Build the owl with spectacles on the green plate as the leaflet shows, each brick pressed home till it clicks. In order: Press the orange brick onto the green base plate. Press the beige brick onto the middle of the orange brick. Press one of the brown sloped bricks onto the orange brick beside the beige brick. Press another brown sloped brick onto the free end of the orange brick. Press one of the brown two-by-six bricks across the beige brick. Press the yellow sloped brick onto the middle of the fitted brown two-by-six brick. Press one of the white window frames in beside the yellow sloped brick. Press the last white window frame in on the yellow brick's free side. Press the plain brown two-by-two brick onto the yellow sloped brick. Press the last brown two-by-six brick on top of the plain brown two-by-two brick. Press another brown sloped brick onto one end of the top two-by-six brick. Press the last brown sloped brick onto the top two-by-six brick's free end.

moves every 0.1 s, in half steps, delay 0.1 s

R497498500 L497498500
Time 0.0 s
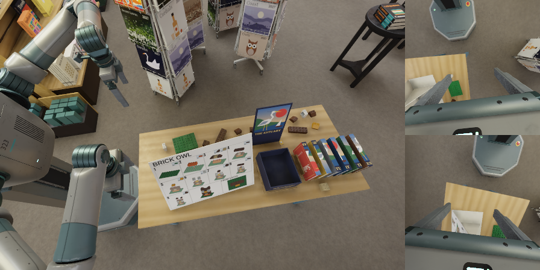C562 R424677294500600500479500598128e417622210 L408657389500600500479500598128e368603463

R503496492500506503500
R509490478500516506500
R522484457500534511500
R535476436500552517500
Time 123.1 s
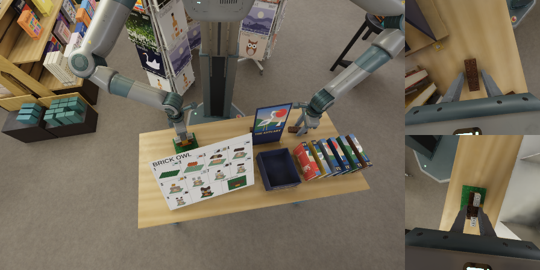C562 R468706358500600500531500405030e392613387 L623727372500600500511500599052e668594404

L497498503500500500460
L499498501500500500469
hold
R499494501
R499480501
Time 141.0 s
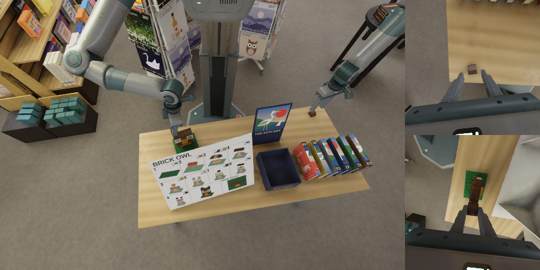C562 R459690355483598495531500405030e391610386 L650714399500600500406500466052e679571424

R501524501
R500520503
R499518501
R499514501
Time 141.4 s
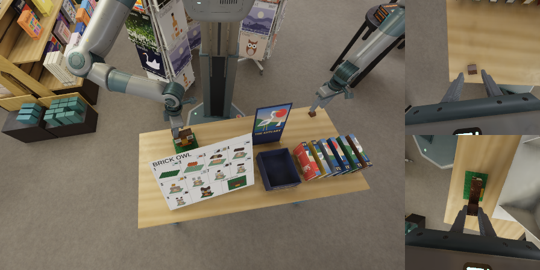C562 R459694355483598495531500405030e392611386 L650714399500600500406500466052e679571424

R499512501
R499516501
R499520501
R499526501
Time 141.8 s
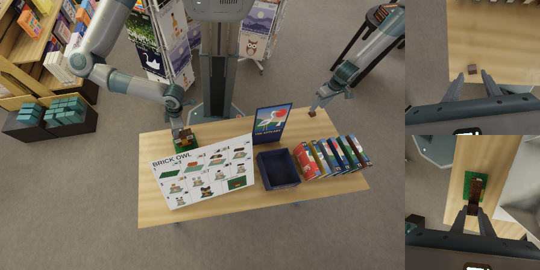C562 R459696355483598495530500405030e392612387 L650714399500600500406500466052e679571424

R499526501
hold
hold
R497514503
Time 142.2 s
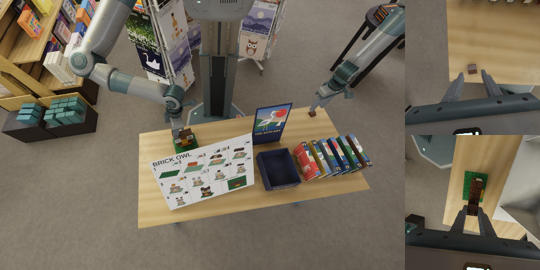C562 R459696355483598494531500405031e392612387 L650714399500600500406500466052e679571424

R497504503
R498500504
hold
hold
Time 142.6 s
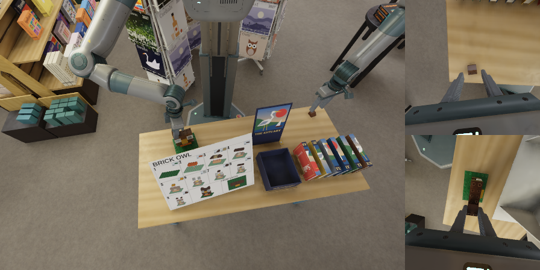C562 R459696355483598495531500405030e392612386 L650715399500600500406500466052e679571424

hold
hold
hold
L499510501
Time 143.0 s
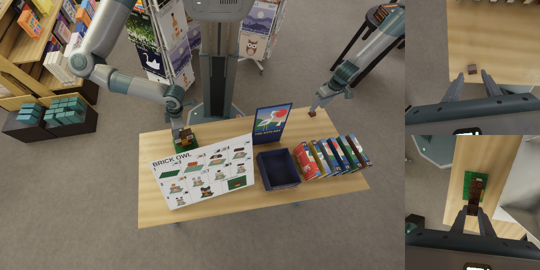C562 R459696355483598494531500405030e392612387 L650714399500600500406500466052e679571424

L499526501
L497544503
L497554503
L497554503
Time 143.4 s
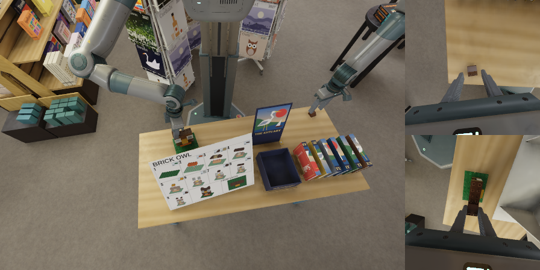C562 R459696355483598494531500405030e392612387 L650720399500600500406500466052e678576422

L499546501
L499530501
hold
hold
